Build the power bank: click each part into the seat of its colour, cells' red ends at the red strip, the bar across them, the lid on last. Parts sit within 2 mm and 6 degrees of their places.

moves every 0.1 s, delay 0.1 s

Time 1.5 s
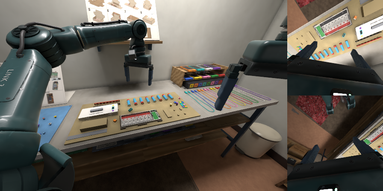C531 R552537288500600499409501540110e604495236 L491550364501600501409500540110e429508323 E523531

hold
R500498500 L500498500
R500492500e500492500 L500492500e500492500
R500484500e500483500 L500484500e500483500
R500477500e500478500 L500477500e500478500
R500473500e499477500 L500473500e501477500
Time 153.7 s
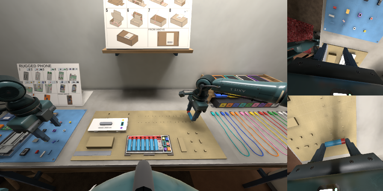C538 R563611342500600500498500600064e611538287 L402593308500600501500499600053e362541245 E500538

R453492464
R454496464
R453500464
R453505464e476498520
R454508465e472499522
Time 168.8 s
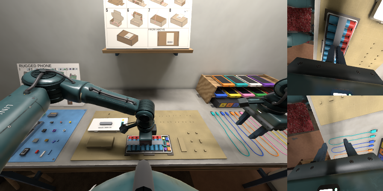C538 R601594308500600500498500600053e631543239 L499617309501600500499500600008e427540313 E500538

L499519500
hold
hold
hold
L499509500
L499498500
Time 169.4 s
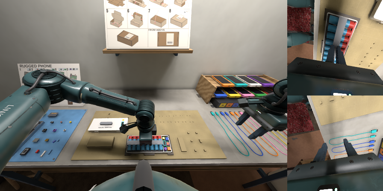C538 R601594308500600500498500600053e631543239 L499617309501600501499499600008e427540313 E500538

L499486500
L499476501
L493479504
L483486509500500499523
L466489518
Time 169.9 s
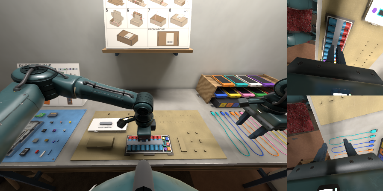C538 R601594308499600500498500600053e631543238 L496609310501600500499500600008e424537312 E500538

L451488525501501499500e452491483
L444490529e448492478
L444495529500501499500e452498476
L445501529e456504475
L445507528500500499500e464506476
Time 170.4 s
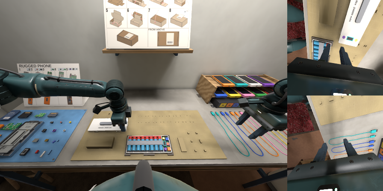C538 R601594308499600500498500600053e631543238 L470604324503600501501499600031e401534303 E500538

L449511526
L457511523501501500500
L469509516501501500500
L481506510
L492503505
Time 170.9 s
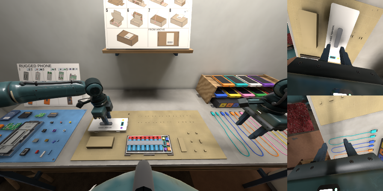C538 R601594308500600500498500600053e631543238 L448609335504600501501499600031e386538293 E500538

hold
L500500500
hold
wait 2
L503501500500500501500
L505502500500499502500
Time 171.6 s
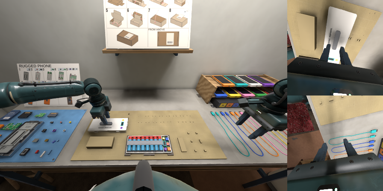C538 R601594308500600500498500600053e631543238 L447609336504600502501498600031e385538292 E500538

L506503500499499503500
L505503501
L503502501500500501500
hold
hold
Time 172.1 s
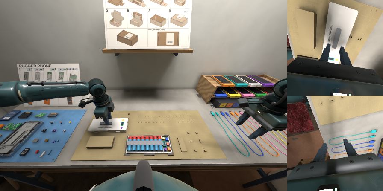C538 R601594308500600500498500600053e631543238 L449611336501600501500499600031e388538295 E500538

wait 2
L500506500
L500512499
L500516499
L499516500
L499511500
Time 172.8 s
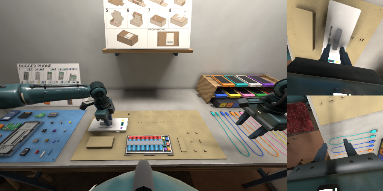C538 R601594308500600500498500600053e631543238 L449615336501600501501499600031e389540295 E500538

L500507500
hold
L500504500500500500469
hold
L500504500
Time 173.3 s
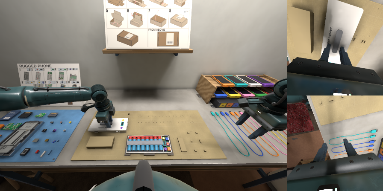C538 R601594308500600500498500600053e631543238 L449617336501600501501499600025e389542296 E500538

hold
hold
hold
L500498499e500495500
L500491499
L500481500
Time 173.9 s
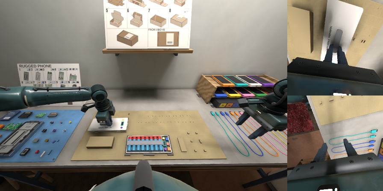C538 R601594308500600500498500600053e631543238 L449618336501600501501499600015e389541295 E500538

L501476499
L508480496
L518488491
L535490483
L550488475e529491520
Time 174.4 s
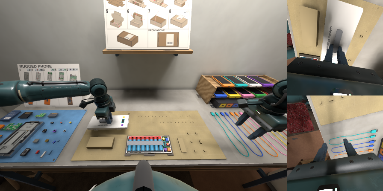C538 R601595308500600500498500600053e631543238 L454608333501600501500499600015e392537297 E500538

L558489470e536490523
L559494469e540493523
L558500470e547498523
L557506470e550502521
L552510473499499500500e548506517
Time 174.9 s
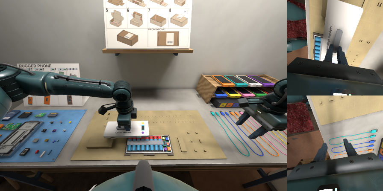C538 R601594308500600500498500600053e631543238 L481604319500600501501499600015e409533307 E500538

L544511477e543507512
L531509483
L519506490500500499500
L509503496
L503501499
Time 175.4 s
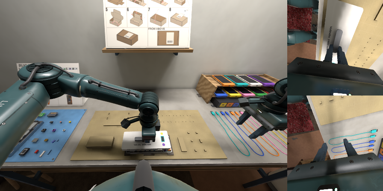C538 R601593308500600500498500600053e631543238 L502609308501600500500500600015e430536313 E500538

hold
hold
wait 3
L500504500501500500500
L499509501502500500500
L499512500502500500500
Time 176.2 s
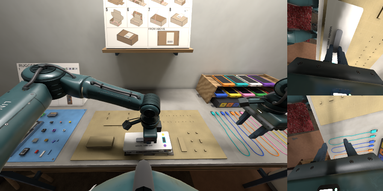C538 R601593308500600500498500600053e631543238 L503610308501600501500499600015e430536313 E500538

L500511500
L501507501501500500500
L502503503
L502501504
L502500504499500500500
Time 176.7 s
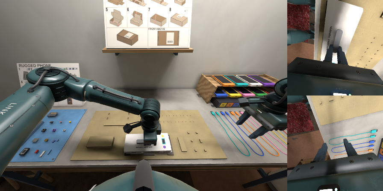C538 R601593308500600500498500600053e631543238 L503614309501600503500497600015e431539313 E500538

L501500502499500500500
L500500501499500500500
hold
L499500500
hold
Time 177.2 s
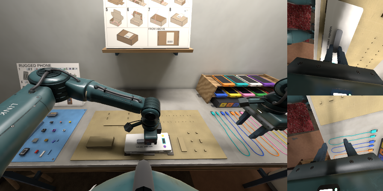C538 R601593308500600500498500600053e631543238 L503614309501600501499499600015e431539313 E500538

hold
hold
L500507500
L500513500
L500515500
L500518500
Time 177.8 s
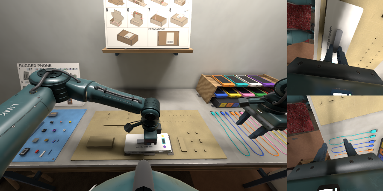C538 R601593308500600500498500600053e631543239 L503615309501600501499499600015e431540314 E500538

hold
hold
L499512499
L499507499
L499504499
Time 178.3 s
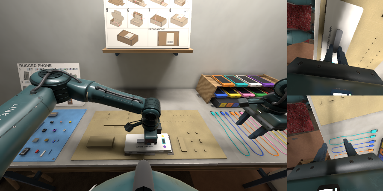C538 R601593308500600500498500600053e631543239 L503615309500600500499500600015e431540314 E500538

L500502499
L500505499
L500509499e502501501
Re500497500 L500514499
L500519499
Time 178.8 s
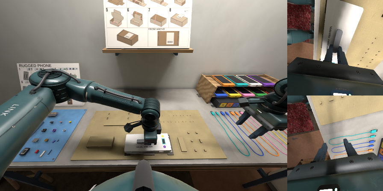C538 R601594308500600500498500600053e631543239 L503616309501600501499499600015e431541313 E500538

L499520499
L499520499
hold
hold
L499512499e501502500
L499504499
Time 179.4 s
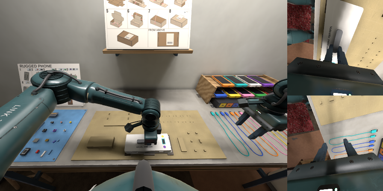C538 R601594308500600500498500600053e631543239 L503616309501600500499500600015e431541314 E500538

L499497499
L500492499
L502490498500501500500
L504494497
L503498498
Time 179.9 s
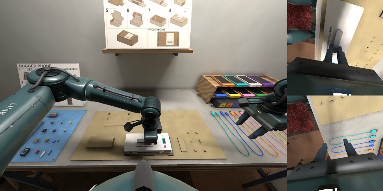C538 R601594308500600500498500600053e631543238 L504613308501600501500499600015e431539313 E500538

L501499499
hold
hold
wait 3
L500503500
L500506500501500500500
